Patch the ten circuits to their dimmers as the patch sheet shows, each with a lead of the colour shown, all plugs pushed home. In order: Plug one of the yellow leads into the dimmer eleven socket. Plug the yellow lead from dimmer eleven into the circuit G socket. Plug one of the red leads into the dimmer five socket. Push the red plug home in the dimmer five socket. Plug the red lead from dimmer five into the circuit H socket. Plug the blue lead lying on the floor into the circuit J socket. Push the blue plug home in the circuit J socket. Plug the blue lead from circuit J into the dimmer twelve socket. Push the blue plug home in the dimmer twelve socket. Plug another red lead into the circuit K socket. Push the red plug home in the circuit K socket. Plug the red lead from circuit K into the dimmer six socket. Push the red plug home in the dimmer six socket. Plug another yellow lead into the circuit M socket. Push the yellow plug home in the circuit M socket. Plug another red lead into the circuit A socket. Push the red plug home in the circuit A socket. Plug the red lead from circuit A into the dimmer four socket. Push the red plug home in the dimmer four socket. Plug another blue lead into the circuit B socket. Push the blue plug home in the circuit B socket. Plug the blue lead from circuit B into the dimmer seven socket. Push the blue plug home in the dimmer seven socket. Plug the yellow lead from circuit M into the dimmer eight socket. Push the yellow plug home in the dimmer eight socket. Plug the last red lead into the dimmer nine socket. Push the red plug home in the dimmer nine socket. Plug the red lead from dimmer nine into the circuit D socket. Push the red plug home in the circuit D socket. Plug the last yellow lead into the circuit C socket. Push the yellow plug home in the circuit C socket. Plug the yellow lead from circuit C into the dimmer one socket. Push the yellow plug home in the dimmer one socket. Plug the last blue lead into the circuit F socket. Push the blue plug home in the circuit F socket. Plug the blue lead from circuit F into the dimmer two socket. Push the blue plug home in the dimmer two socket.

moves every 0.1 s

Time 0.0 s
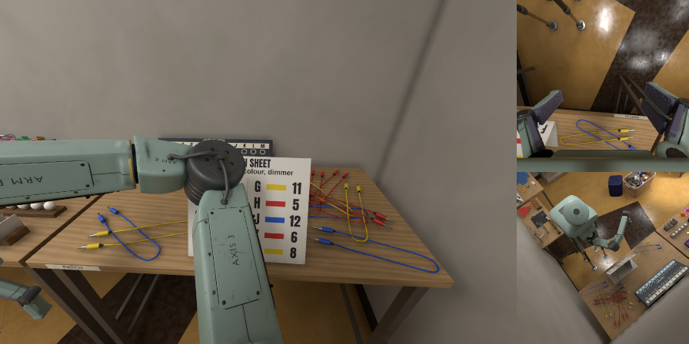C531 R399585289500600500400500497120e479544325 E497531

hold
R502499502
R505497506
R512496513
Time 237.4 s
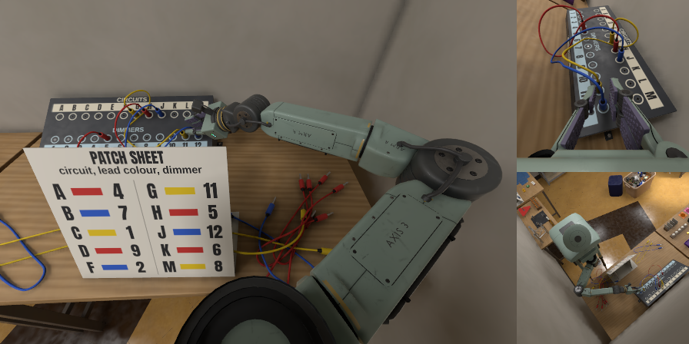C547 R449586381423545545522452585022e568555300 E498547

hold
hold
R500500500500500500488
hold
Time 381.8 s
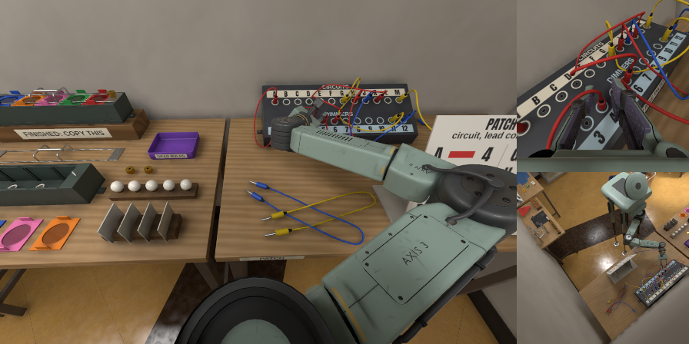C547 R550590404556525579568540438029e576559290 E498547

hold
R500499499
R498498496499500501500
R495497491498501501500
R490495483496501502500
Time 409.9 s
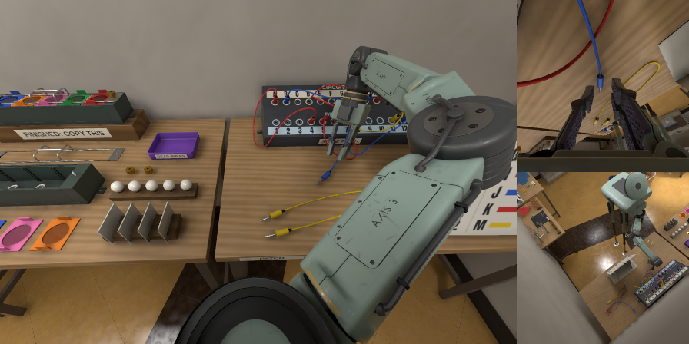C547 R560600366484591462569483429029e562539300 E498547

hold
hold
hold
R498503498497500500500
R496508496494501501500
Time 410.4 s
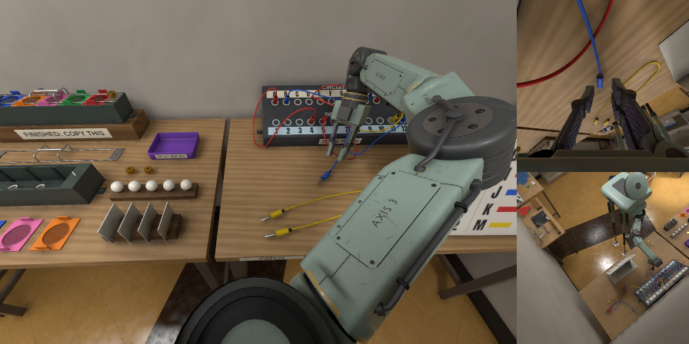C547 R560600366484591461569482429029e562540300 E498547

R495511495491502502500
R495513495489502503500
R495516495489502502500
R495518495491502502500
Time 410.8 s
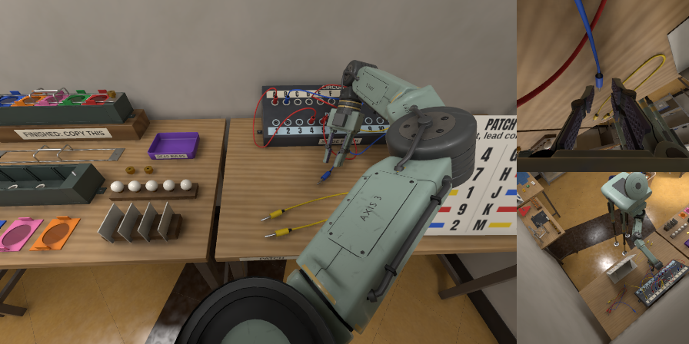C547 R558606364479583448567474431029e560546306 E498547

R496519495495501501500
R497520496
R498516497
R499509499
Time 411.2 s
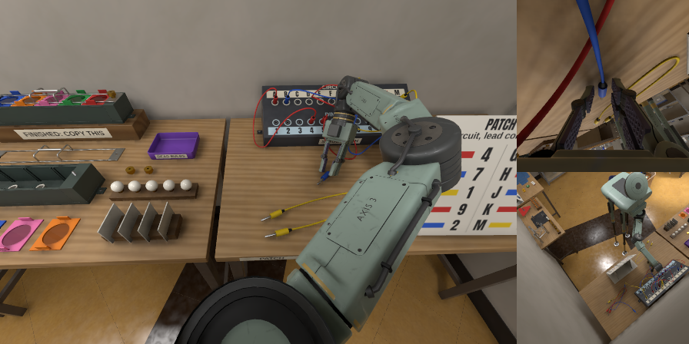C547 R557614362478580445567471431029e561551307 E498547

R499504500
hold
hold
R500503499500500500471
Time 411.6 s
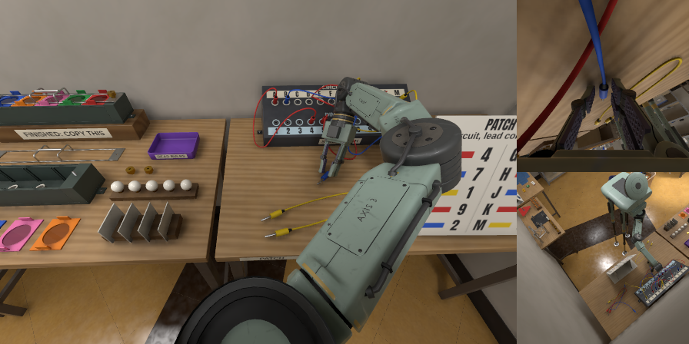C547 R556615362477581445567472431028e561551307 E498547

hold
hold
hold
hold
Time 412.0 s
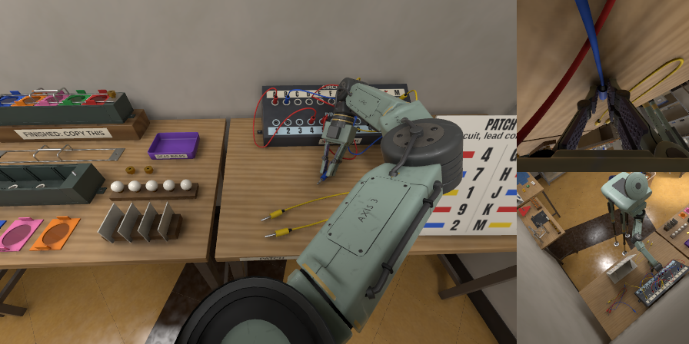C547 R556615362477581445567472431015e562551307 E498547

hold
hold
hold
hold
hold
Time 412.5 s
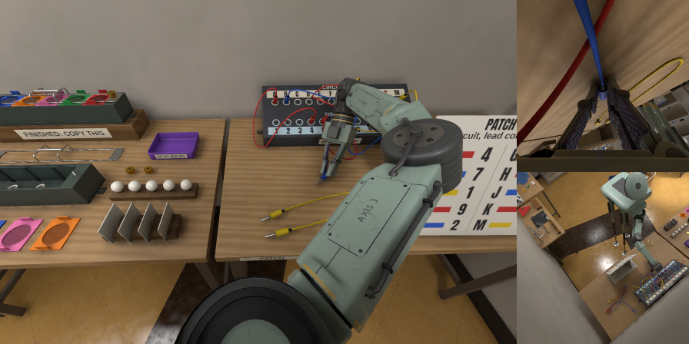C547 R556615362477580445567472431015e562551307 E498547

R500496500
R499489500
R497476500
R494467500501499501500
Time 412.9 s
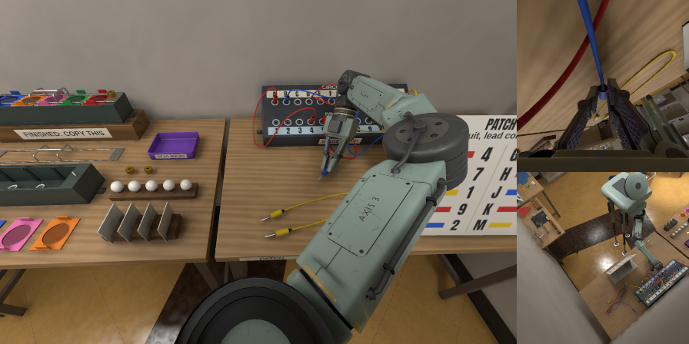C547 R555608362478581445567472431015e561548306 E498547

R489462499506494504500
R485461499511488508500
R485465499514485511500
R485473500516484513500
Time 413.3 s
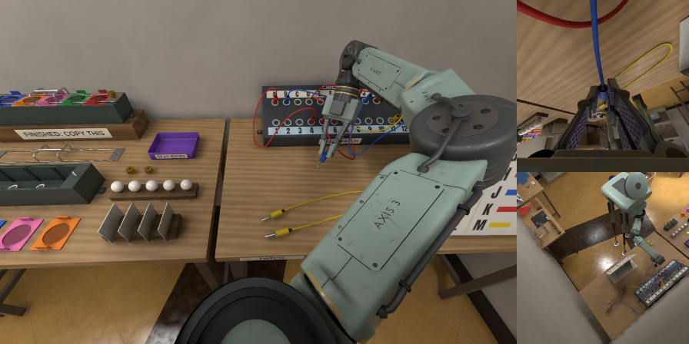C547 R549592362477587456581492442015e562539299 E498547

R486479500517484514500
R486481500518484513500
R486483500518485513500e516502476
R486483500519485513500e519509477
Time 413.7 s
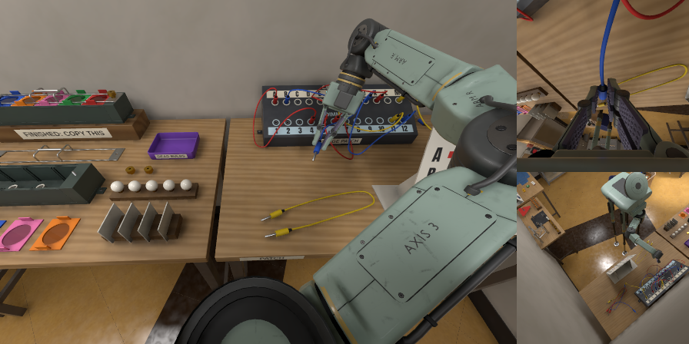C547 R543584362468591474591522465015e567536289 E498547

R485483500519485514500
R484482500519486513500
R481481500519486512500
R478479500520486511500
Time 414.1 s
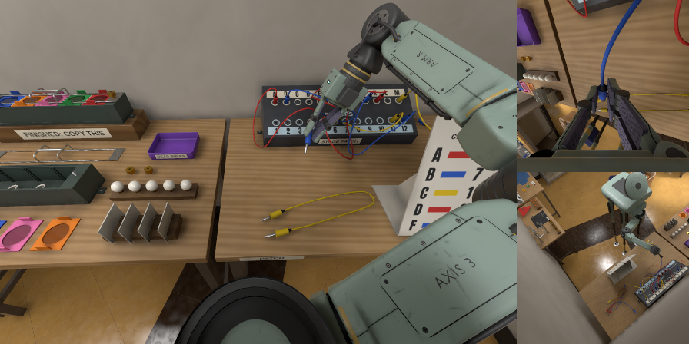C547 R535576362455589493590544496015e574540279 E498547

R475477500521486509500
R471474500521486507500
R467473500521486505500
R465472500521487503500
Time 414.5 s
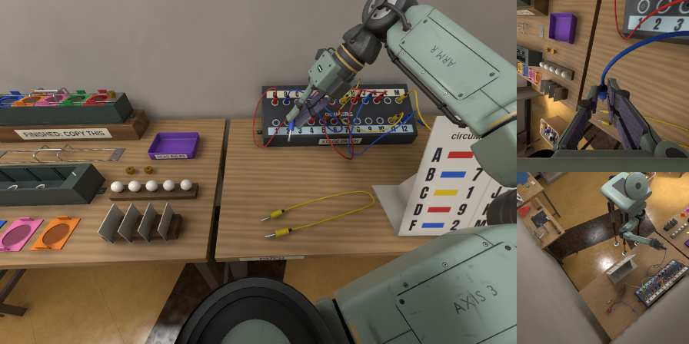C547 R522565362448584511583547530015e577543274 E498547

R464473500521488501500
R464474500522488499500
R464475500523488499500
R465477501523489500500
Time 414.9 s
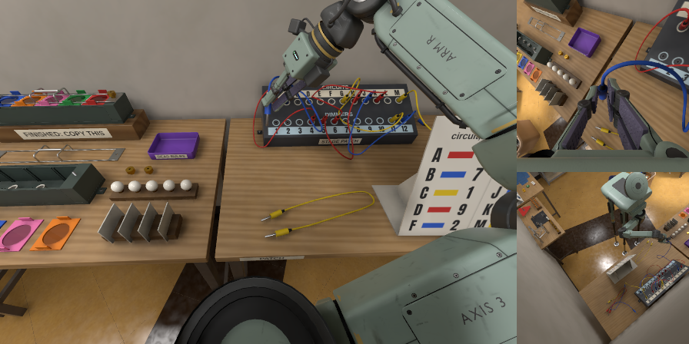C547 R506553362446579530576530558015e578543272 E498547

R467480501524489501500
R469482501525489501500
R470483501525489501500e505513499
R470484501525489502500
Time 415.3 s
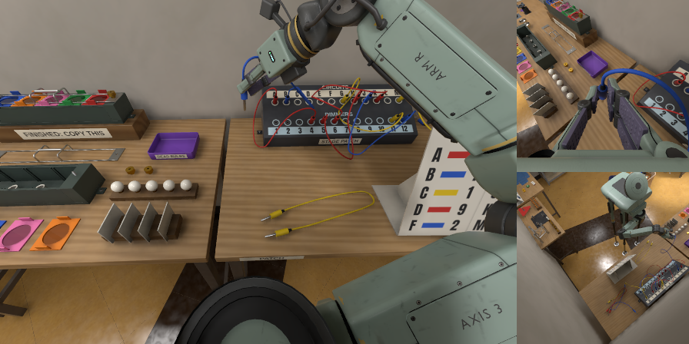C547 R494546363440566545566508575015e580547272 E498547

R470485501525490502500
R469486501525490502500
R466485501524490502500
R461484501523490501500
